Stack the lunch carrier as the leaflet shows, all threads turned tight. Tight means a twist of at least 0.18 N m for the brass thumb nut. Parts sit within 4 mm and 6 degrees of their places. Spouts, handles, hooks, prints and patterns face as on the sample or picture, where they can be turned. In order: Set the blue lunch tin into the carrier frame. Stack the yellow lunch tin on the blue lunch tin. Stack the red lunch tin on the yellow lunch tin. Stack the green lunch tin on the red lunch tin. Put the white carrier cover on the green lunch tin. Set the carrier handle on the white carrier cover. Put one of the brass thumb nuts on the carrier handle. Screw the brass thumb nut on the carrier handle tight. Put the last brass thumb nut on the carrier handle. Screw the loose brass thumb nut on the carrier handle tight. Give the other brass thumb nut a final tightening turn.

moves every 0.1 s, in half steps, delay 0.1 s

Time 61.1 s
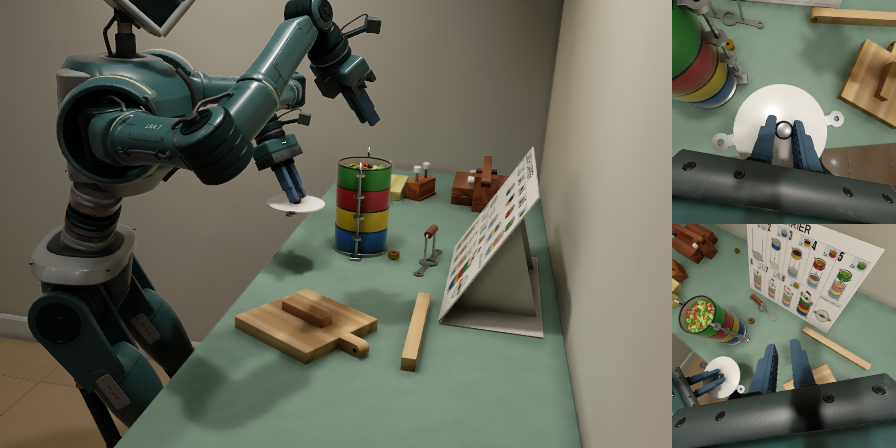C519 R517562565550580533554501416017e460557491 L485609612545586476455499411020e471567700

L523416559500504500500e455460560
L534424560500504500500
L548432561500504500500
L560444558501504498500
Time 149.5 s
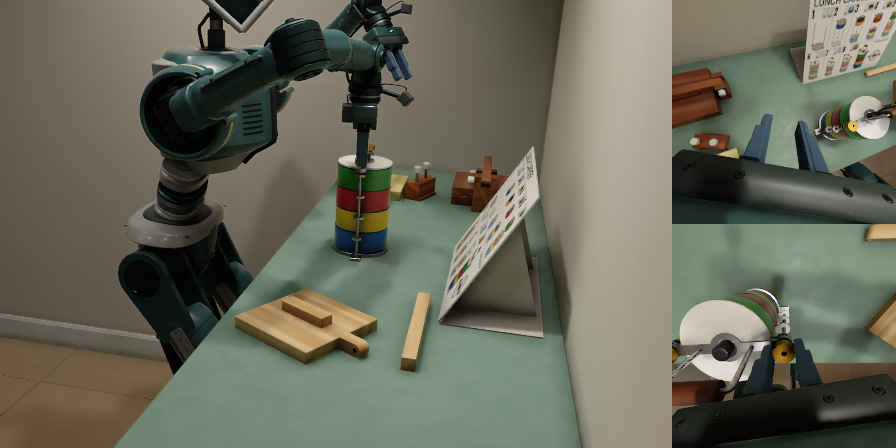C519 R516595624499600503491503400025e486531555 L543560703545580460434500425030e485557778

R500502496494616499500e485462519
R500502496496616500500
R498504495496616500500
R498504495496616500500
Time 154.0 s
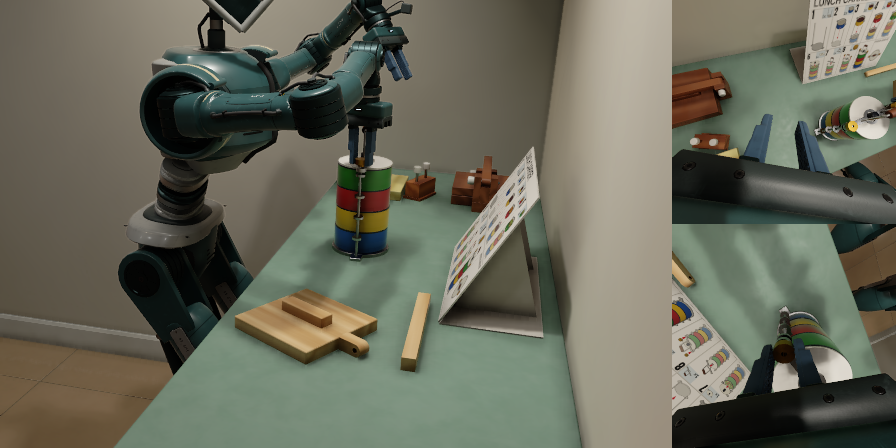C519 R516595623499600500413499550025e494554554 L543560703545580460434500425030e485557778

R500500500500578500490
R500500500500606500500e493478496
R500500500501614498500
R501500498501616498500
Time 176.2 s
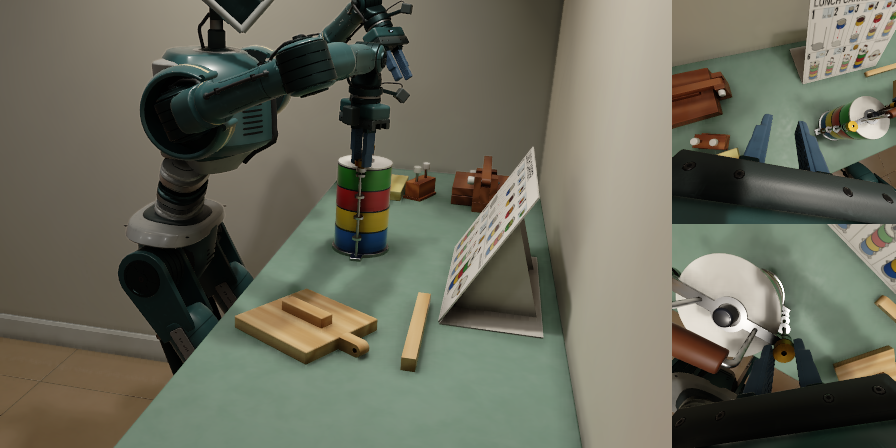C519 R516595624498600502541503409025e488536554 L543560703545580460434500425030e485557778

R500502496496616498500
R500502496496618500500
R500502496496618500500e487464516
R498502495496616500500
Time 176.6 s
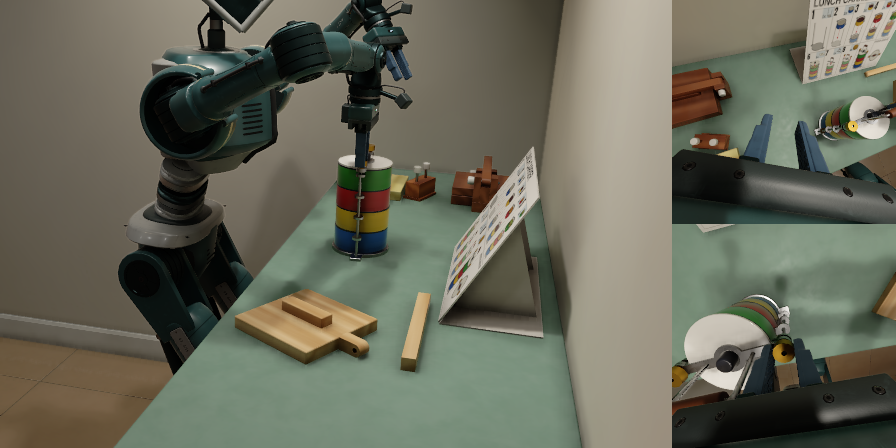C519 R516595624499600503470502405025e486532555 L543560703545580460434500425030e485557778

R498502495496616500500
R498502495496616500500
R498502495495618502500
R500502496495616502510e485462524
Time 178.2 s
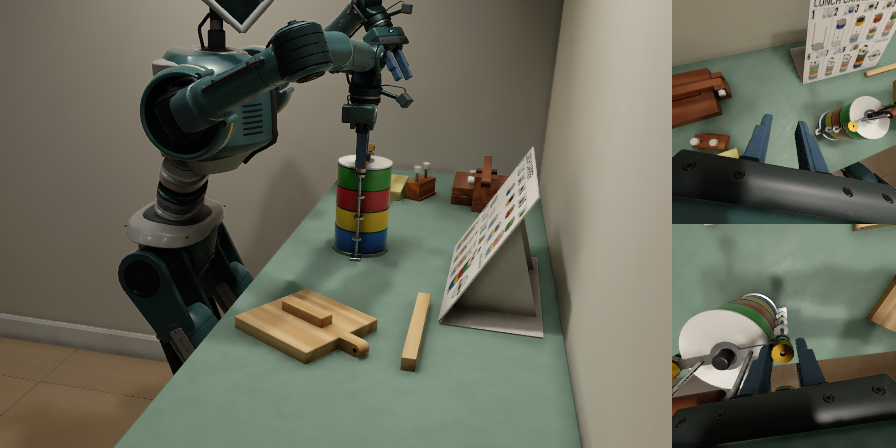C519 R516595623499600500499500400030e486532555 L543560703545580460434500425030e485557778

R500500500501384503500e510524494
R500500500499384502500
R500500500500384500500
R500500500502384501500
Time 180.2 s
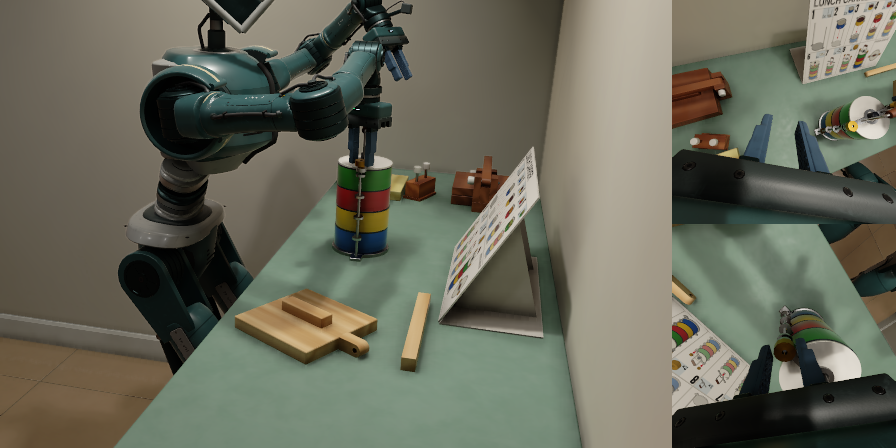C519 R516595623499600501418499557030e494555554 L543560703545580460434500425030e485557778

R500500500499492502500
hold
R500500500500500500500
hold
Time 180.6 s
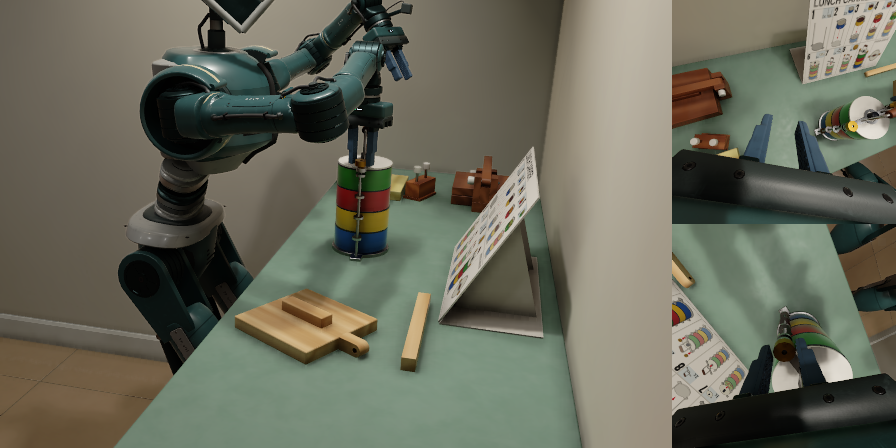C519 R516595623499600500413499550030e494556554 L543560703545580460434500425030e485557778

R500500500500500500487
hold
hold
hold
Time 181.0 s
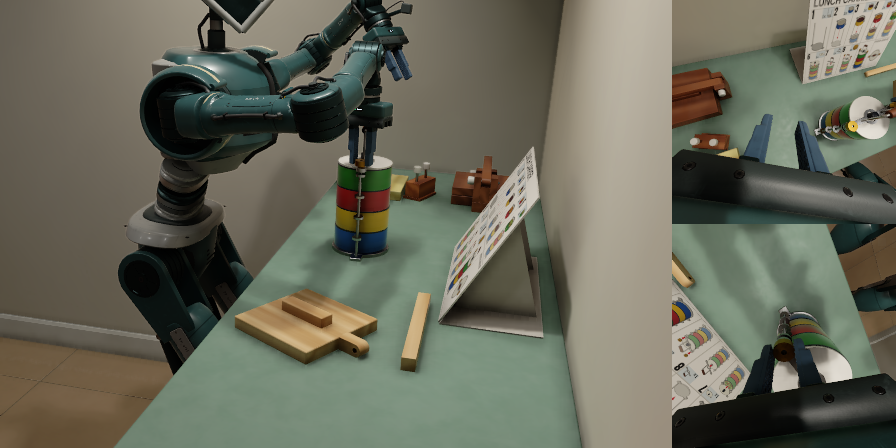C519 R516595623499600500413499549025e494556554 L543560703545580460434500425030e485557778

R501500498500502500500
R501500498500534500500e496488498
R501500498501578498490
R501502498501606498500
R501502498499614497500
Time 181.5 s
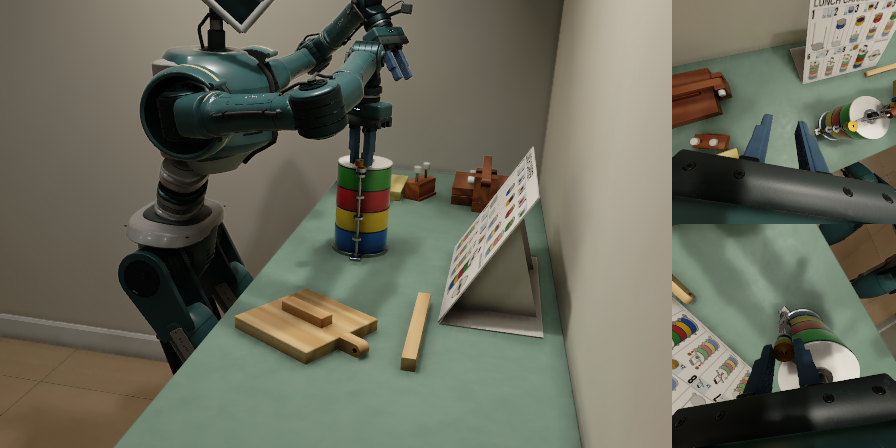C519 R516595623498600501435498576025e494553553 L543560703545580460434500425030e485557778

R501502498499618497500e493478496
R501502498499618497500
R501502498499616497500
R501502498497616496500
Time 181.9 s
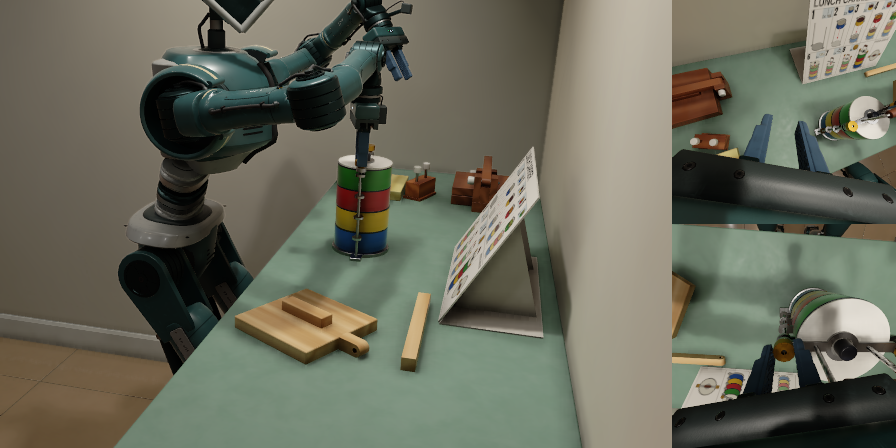C519 R516595623498600501502499600025e493550553 L543560703545580460434500425030e485557778

R501502498497616496500
R501502498496616498500e493474501
R502502496498618499500
R502502496496618498500
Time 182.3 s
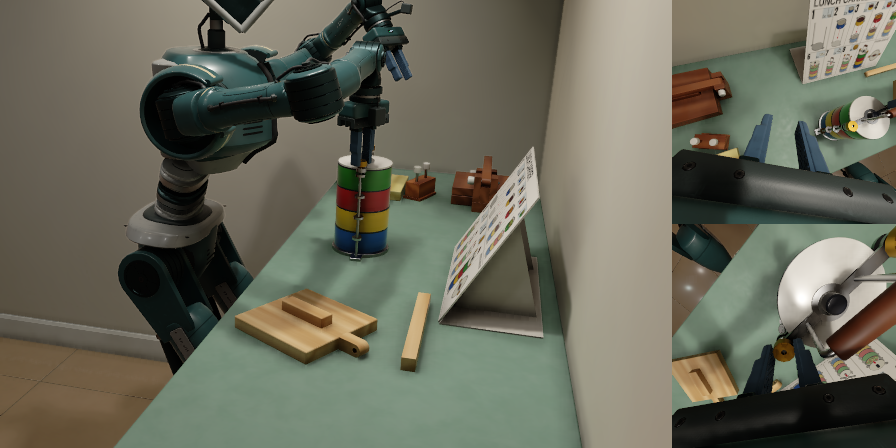C519 R516595623498600502581500558025e491546553 L543560703545580460434500425030e485557778

R500502496496616498500
R500502496496616498500e492474503
R500502496496618498500
R500502496496618498500
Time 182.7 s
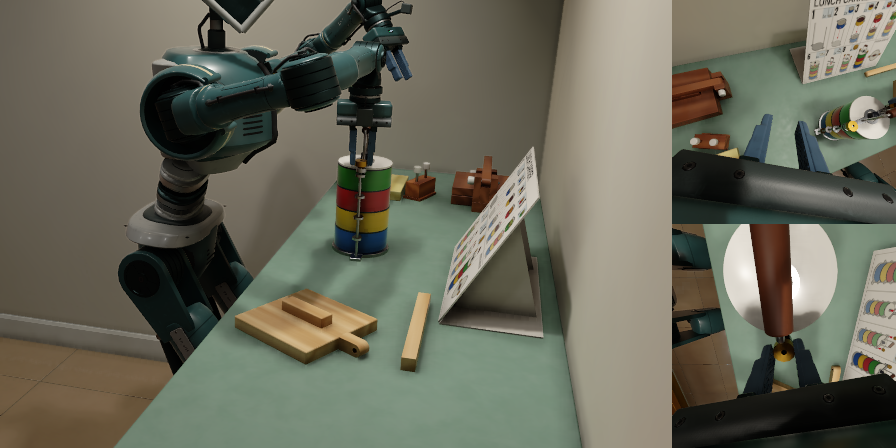C519 R516595623498600502600502490025e490542553 L543560703545580460434500425030e485557778

R500502496496618498500e490470506
R500502496496616498500
R500504496496596500500
R500504496496566500500
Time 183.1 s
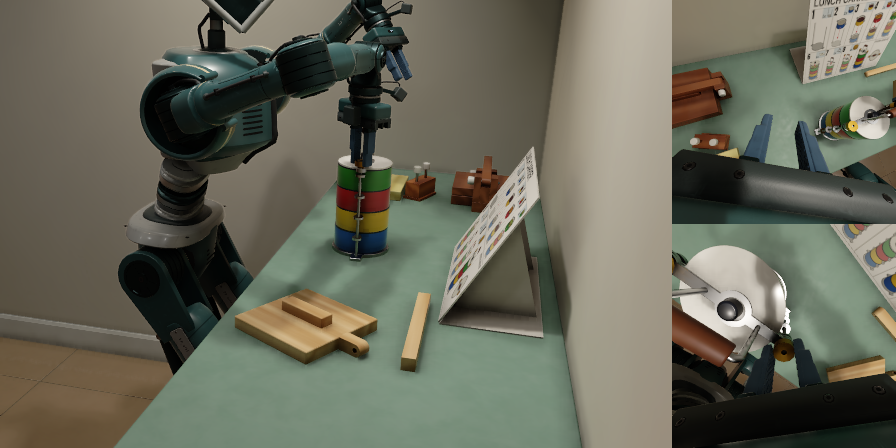C519 R516595624499600502560503420025e488537553 L543560703545580460434500425030e485557778

R500504496496546500500
R500504496496540500500
R500504496496540500500
R500504496496540500500
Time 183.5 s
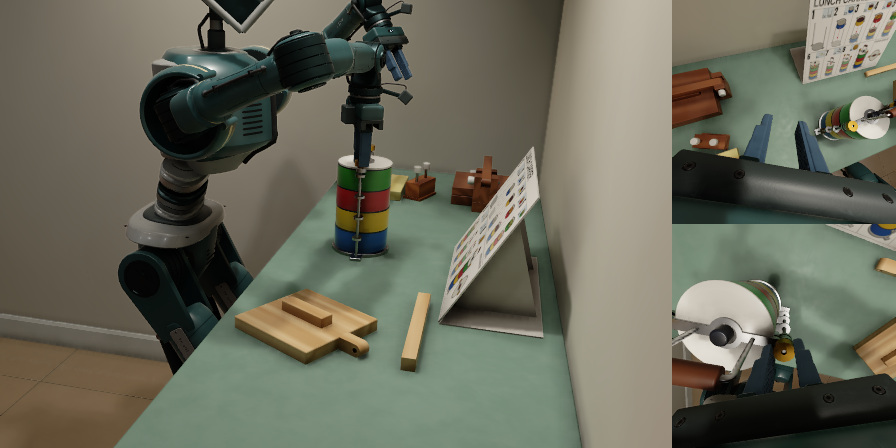C519 R516595624499600503525503403025e487535554 L543560703545580460434500425030e485557778

R500504496496540500500
R500504496496540500500e495482509
R500504496496540500500
R500504496496540500500
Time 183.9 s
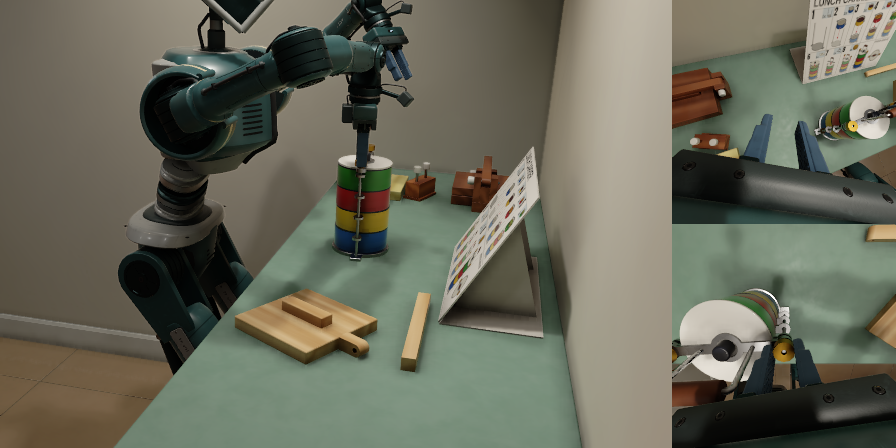C519 R516595624499600503498503400025e486533554 L543560703545580460434500425030e485557778

R500504496496540500500
R500504496496540500500
R500504496496540500500
R500504496495540502500
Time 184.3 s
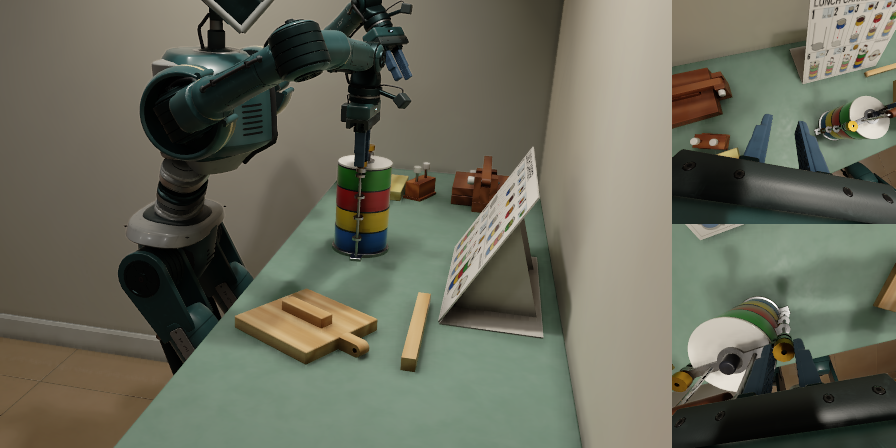C519 R516595624499600503471502404025e485531555 L543560703545580460434500425030e485557778

R500500500500494500500
hold
hold
hold
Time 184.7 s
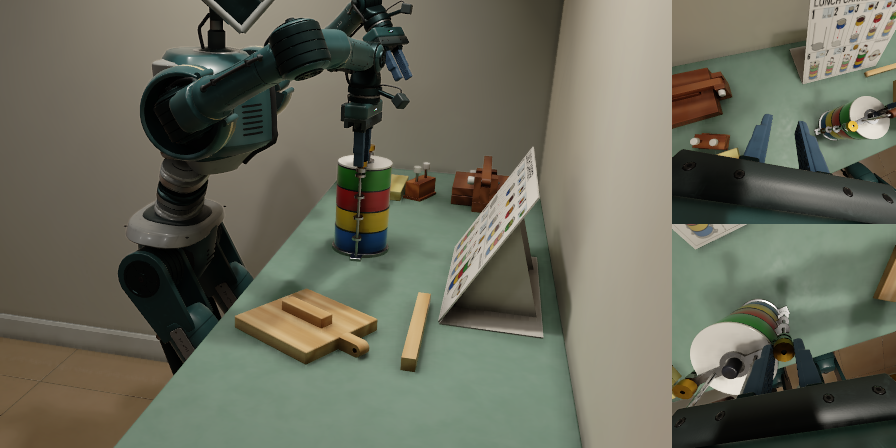C519 R516595624499600502466501406025e486531555 L543560703545580460434500425030e485557778

hold
R501500498503524499500
R501500498503550499500
R501500498503566499500
R501500498502566501500
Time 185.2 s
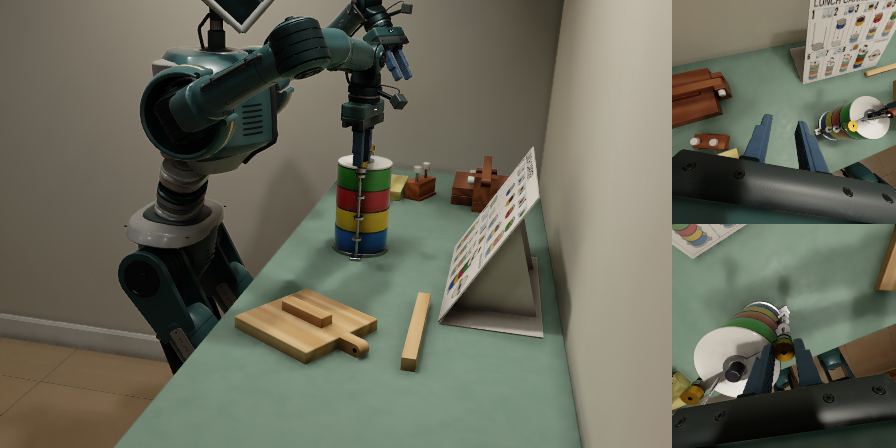C519 R516595624499600502453502412026e485530555 L543560703545580460434500425030e485557778

R501500498499546502500
hold
hold
R500500500500504500500
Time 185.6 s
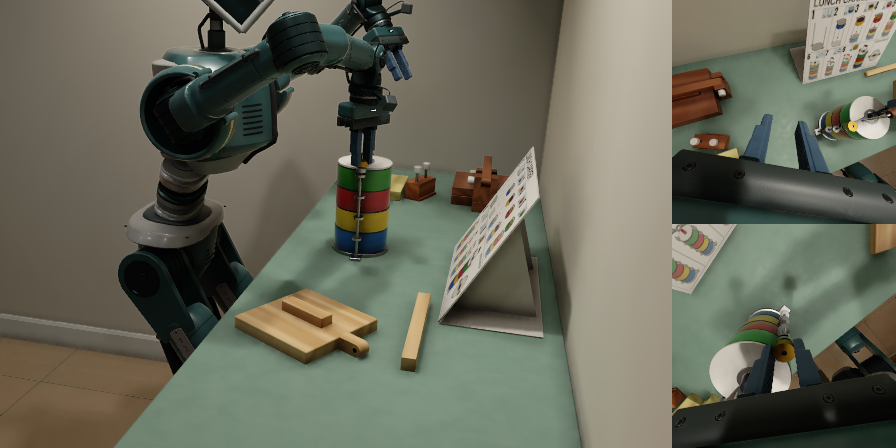C519 R516595623499600503429501429025e484528556 L543560703545580460434500425030e485557778

R500500500500504500510
R500500500500502500505
R500500500500500500500
R500496500500498500500 L497502492501498503500
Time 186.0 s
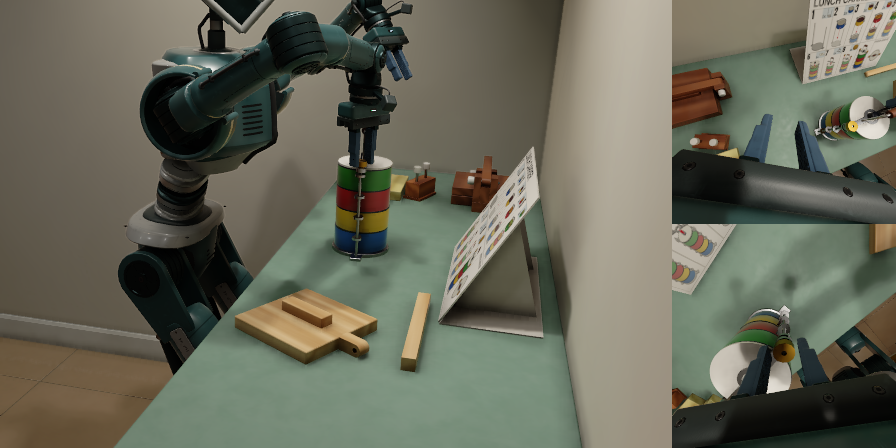C519 R516595623499600503429501430030e484528556 L543560703545580460434500425030e485557778

R500490500 L491504482502494505500
R499480497 L484508469504488509500
R498468495 L481510459504482513500
R499456488499496497500e480480494 L477516452506476519500
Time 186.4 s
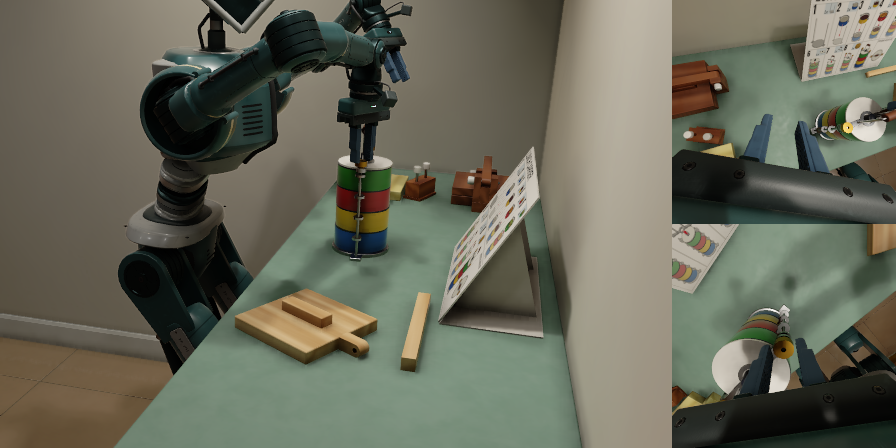C519 R516592623499600503430501429030e484528556 L541561698543583465439498421030e488555776

R502448483498492495500e475478492 L476520451507472522500
R502446479498486490500 L474524450509472522500
R504450475497478487500 L476524451507472522500
R505458473495472484500 L475526453506470523500
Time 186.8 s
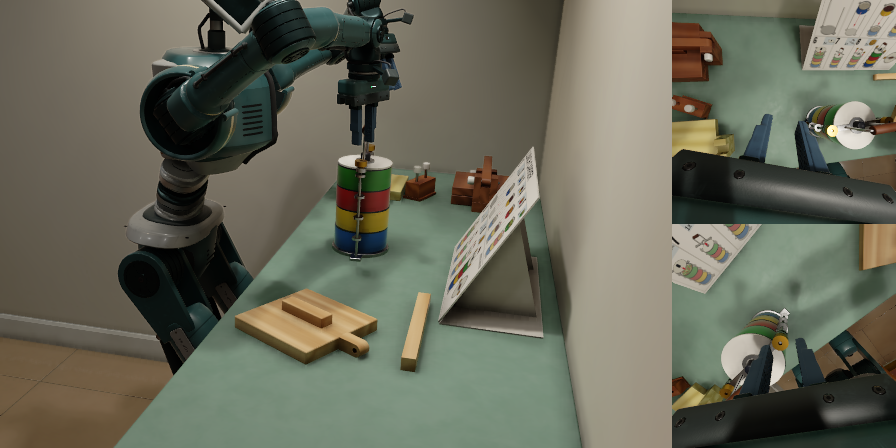C519 R516580619505600502437505422030e477523552 L535566686534591478458494409030e501547765

R507464474494468481500 L474528455508470524500
R505470473495468479500 L474530455508472524500
R505470469495468479500 L476532454508472524500e536474447
R504472466495468479500 L476534456506470523500
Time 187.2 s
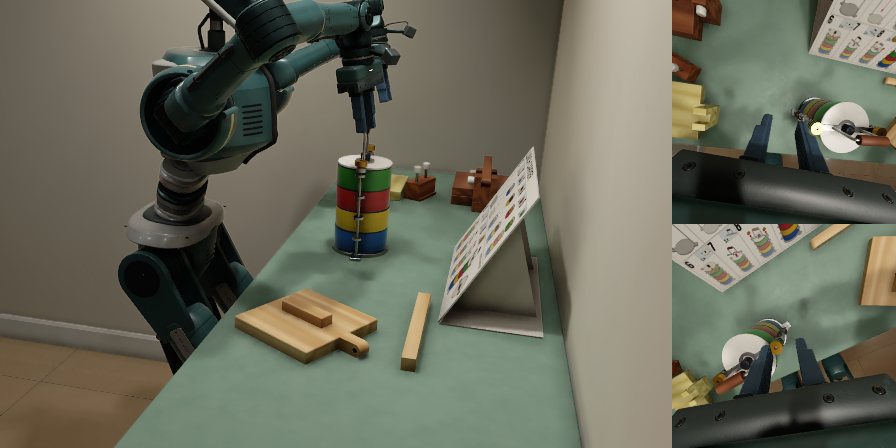C519 R517574614518598501455509411030e473523548 L530571678523596488476493403030e508543757

R503474468495468479500 L476534459507470522500
R503476468495468479500 L476540459507472522500
R504476466494468481500 L478542459507472522500
R504476466494468481500 L480544465506476519500
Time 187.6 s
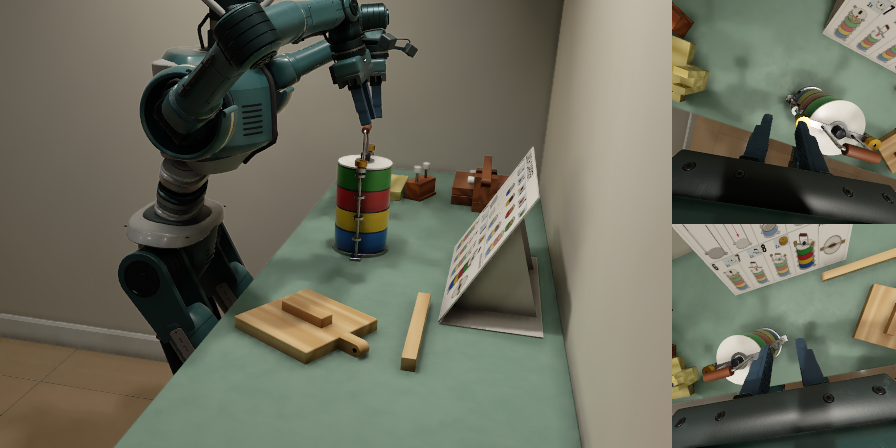C519 R518569607532595503478511403030e466525541 L526579669509600496498496400030e514539746

R502478465495468479500 L483544471504482513500
R502480465495468479500 L488536480503490508500
R502480465495468479500 L491524486500496504500
R502482465495468479500 L497512494
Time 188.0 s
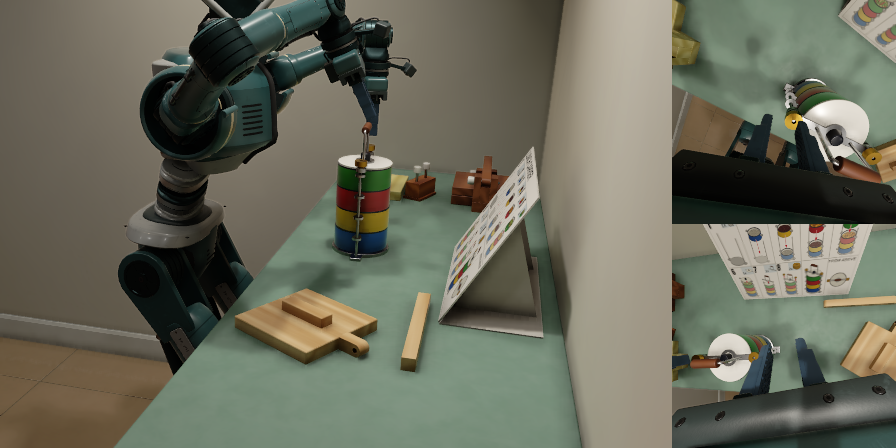C519 R519564599545589509502509400030e458531533 L522587664500600500510500400030e519540739

R500486464496468482500
R502488465495470484500e455534470 L500500500500500500500
R502490470497474485500e458530476
R499494479497482487500 L500500500
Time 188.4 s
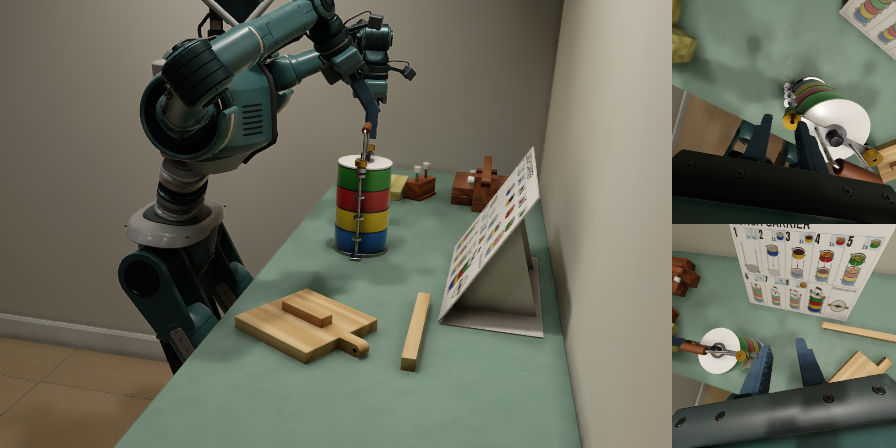C519 R519561591555582518527503404030e447540525 L522588663500600500510500400030e520541738

R499498488497490492500
R501500494499496497500
R501500498500498500500
hold
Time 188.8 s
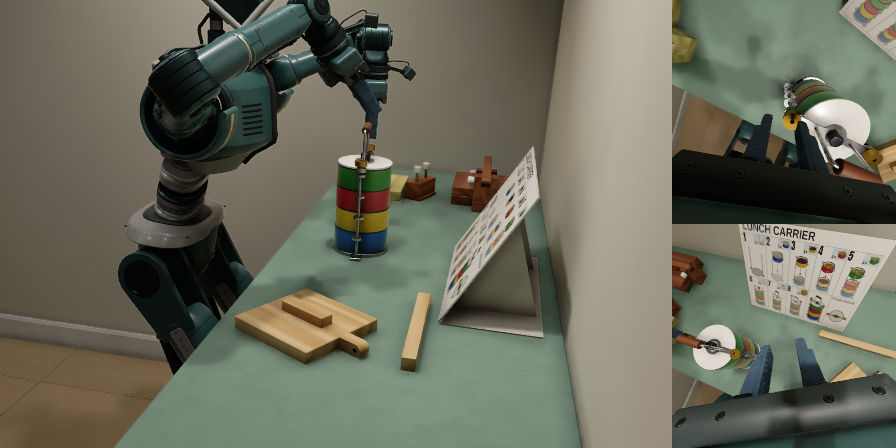C519 R519561589557580520532501405030e445542523 L522588663500600499510500400030e520541738

hold
L499502497
L501504494
L498508490
L497512487
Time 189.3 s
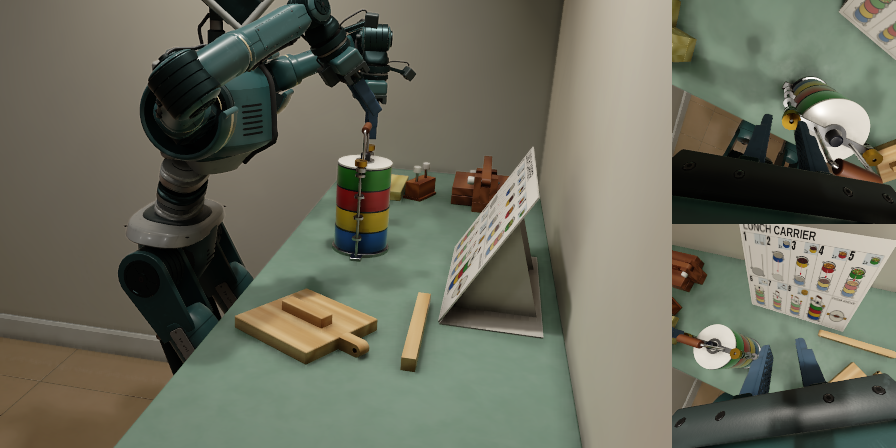C519 R519561589556580520532501405030e445542523 L522588663500600500510500400030e520541738

L497518487
L500520491
L500520496
L499516497
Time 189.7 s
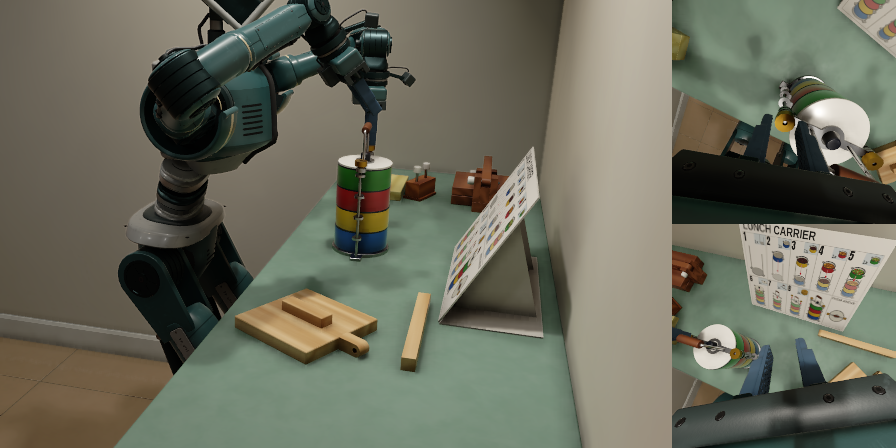C519 R519561589556580520532501405030e445542523 L522592660500600500510500400030e521542735

L500512500
L500508500500492500500
L500504500500454500500e495488502
L500500500500414500500
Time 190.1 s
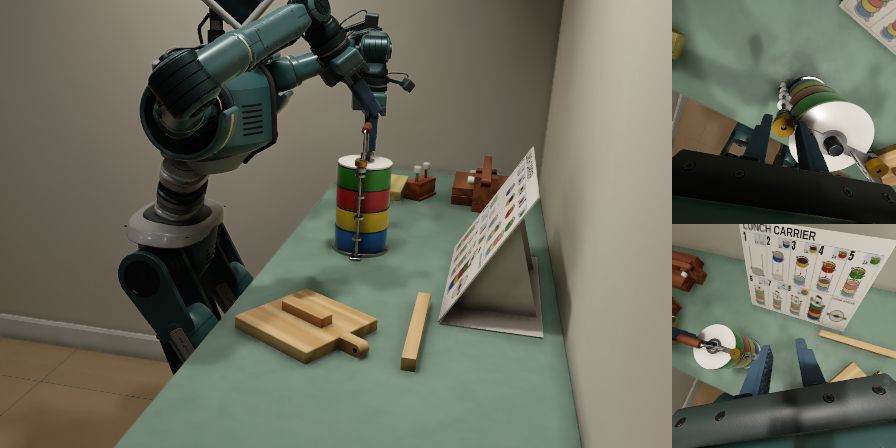C519 R519561589556580520532501405030e445542523 L522595660500600499515500401030e521543735

L500498500500392500500
L500500500500394500500
L500500500500430500500
L500500500500472500500
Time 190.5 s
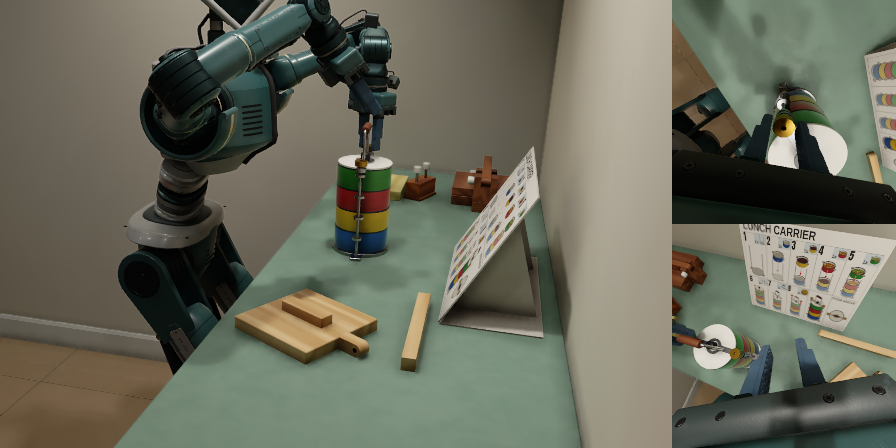C519 R519561589556580520532501405030e445542523 L522594660500600499576500435030e520539736

hold
L500500500500500500487
hold
hold
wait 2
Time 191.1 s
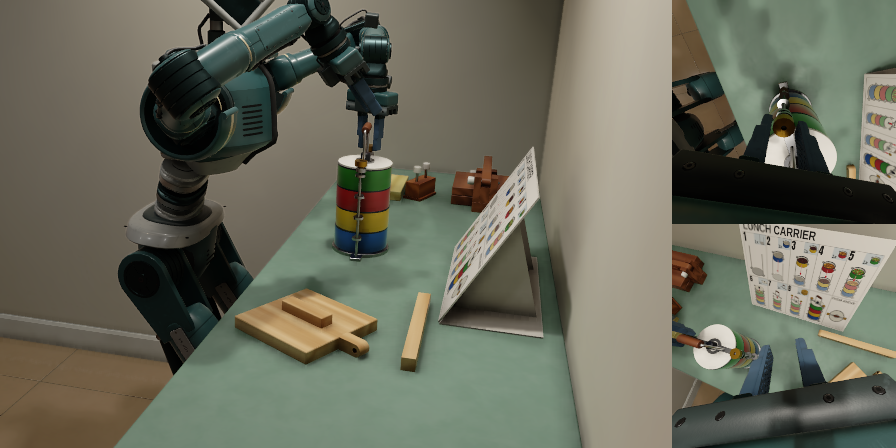C519 R519561589556580520532501405030e445542523 L522594660500600499580500439030e520539736

hold
hold
hold
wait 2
L500500500500544500500
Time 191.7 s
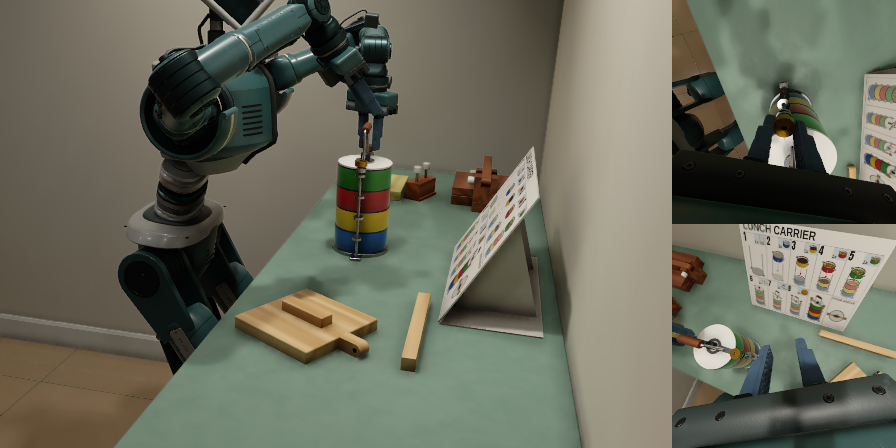C519 R519561589556580520532501405030e445542523 L522594660500600499580500439025e520539736

L500500500500586500500e506514501
L500500500500608500500
L500500500500608500500
L500500500500610500500
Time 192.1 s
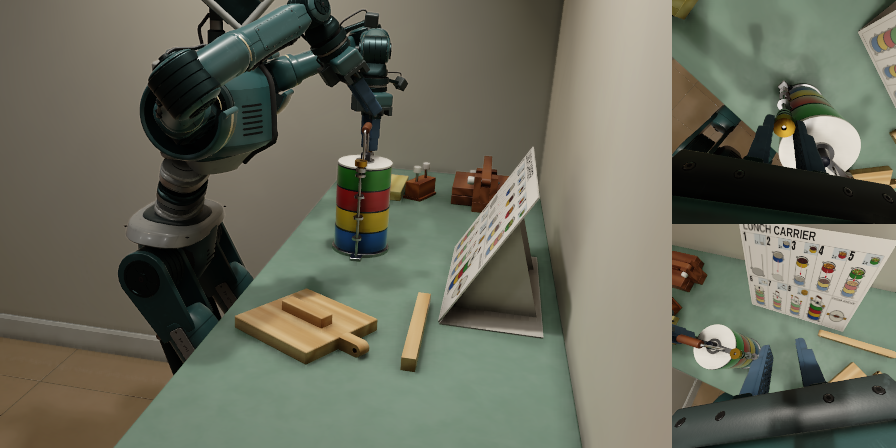C519 R519561589556580520532501405030e445542523 L522594660500600500524500403025e521542735

L500500500500610500500e506518501
L500500500498610499500
L501500498498610499500
L501500498498610499500
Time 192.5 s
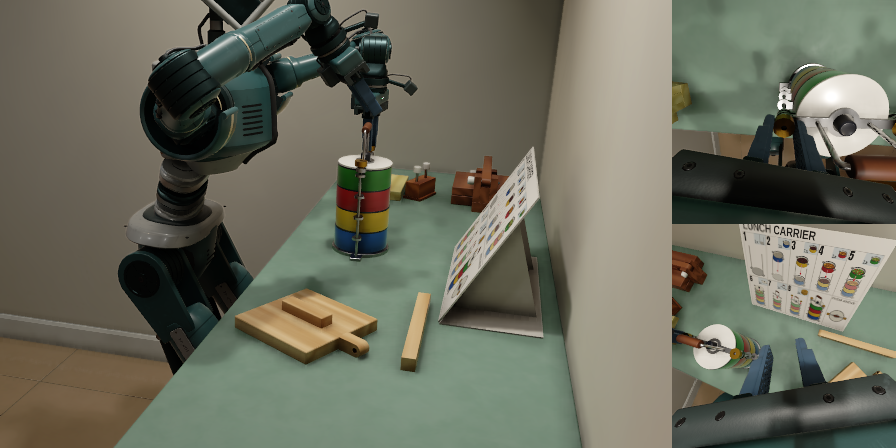C519 R519561589556580520532501405030e445542523 L522594660500600500457500410025e522545735

L501500498498610499500e504514500
L501500498498610499500
L501500498498606499500
L501500498498582499500
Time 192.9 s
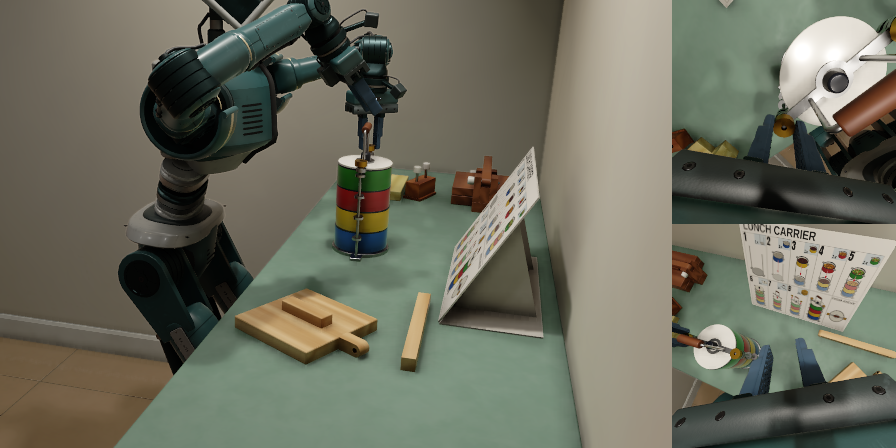C519 R519561589557580520532501405030e445542523 L522594660500600500406500465025e524549735

L501500498498554499500
L501500498498540499500
L501500498498538499500
L501500498498538499500
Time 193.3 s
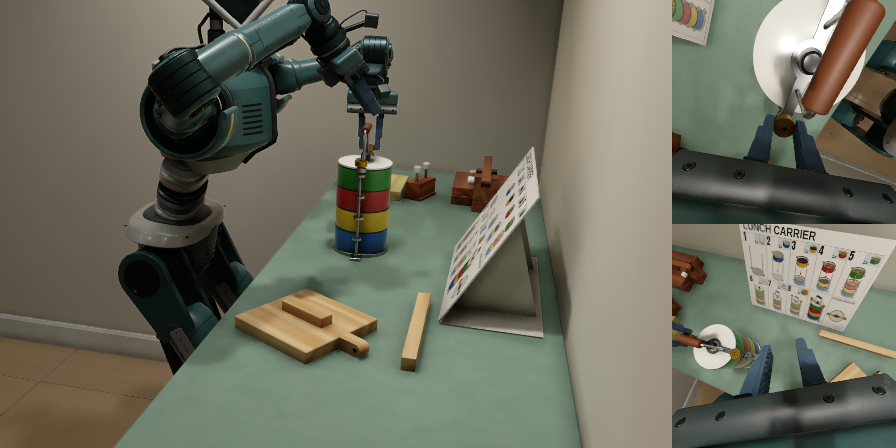C519 R519561589556580520532501405030e445542523 L522594660500600500400500507025e524552734

L501500498498538499500
L501500498498538499500
L501500498498536499500
L501500498498536499500
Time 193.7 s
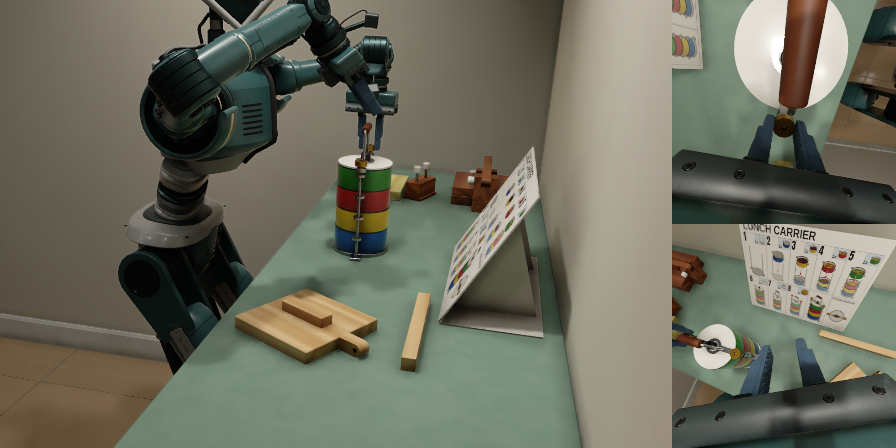C519 R519561589556580520532501405030e445542523 L522594660500600500404500530025e525553734

L501500498498538499500e499500502
L501500498498538499500
L501500498498538499500
L501500498498538499500
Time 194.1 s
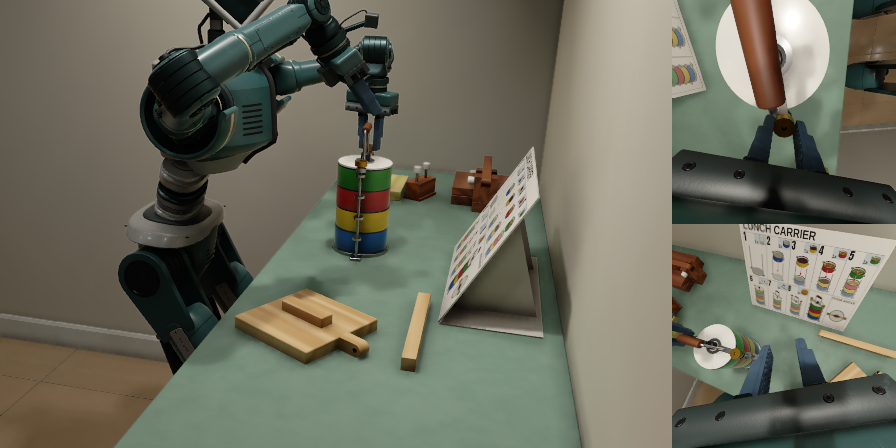C519 R519561589556580520532501405030e445542523 L522594660500600500415500553025e525553734

L501500498498538499500
L501500498498536499500
L501500498498536499500
L501500498498538499500
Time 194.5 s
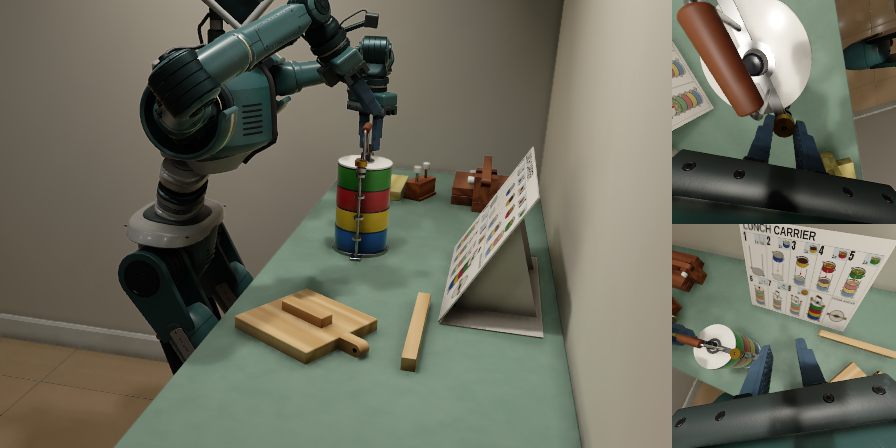C519 R519561589556580520532501405030e445542523 L522595660500600500431500573025e525554734

L500500500498538499500
L500500500498538499500
L500500500498538499500
L501500498500538500500
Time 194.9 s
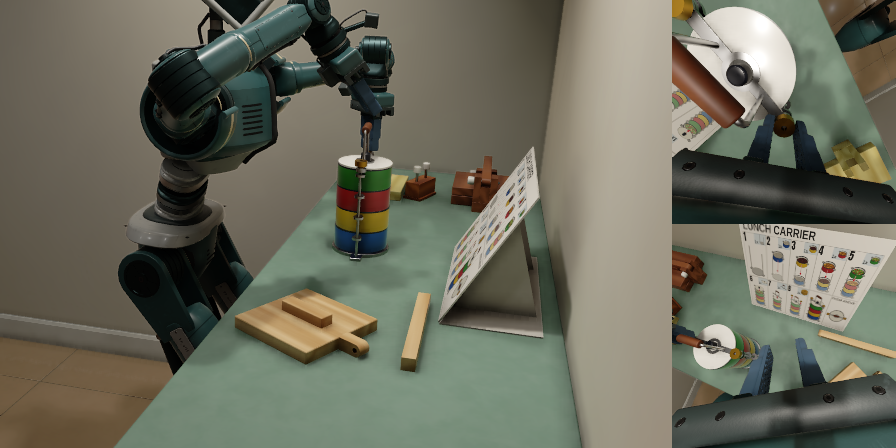C519 R519561589556580520532501405030e445542523 L522595660500600500455500589025e525556734

L501500498500538500500
L500500500500498500500
hold
hold
